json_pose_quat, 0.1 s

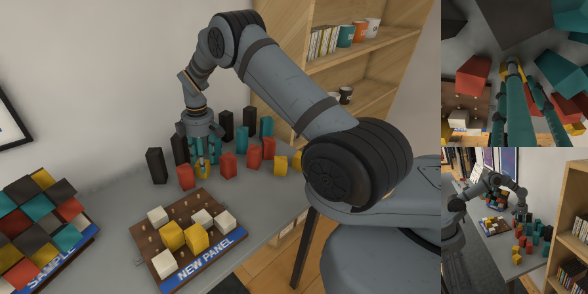R 629 69 51, 1 0 -100, 80 -60 1, 51. Base. Camera 89 398 557, 65 -49 -57, -63 -77 -5
{"arm": {"position": [0.629, 0.069, 0.051], "rotation": [0.002, 0.895, 0.446, 0.002], "gripper": 0.051}, "base": [0.000, 0.000, 0.000]}

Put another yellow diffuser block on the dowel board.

{"arm": {"position": [0.629, 0.069, 0.054], "rotation": [0.002, 0.895, 0.446, 0.003], "gripper": 0.032}}
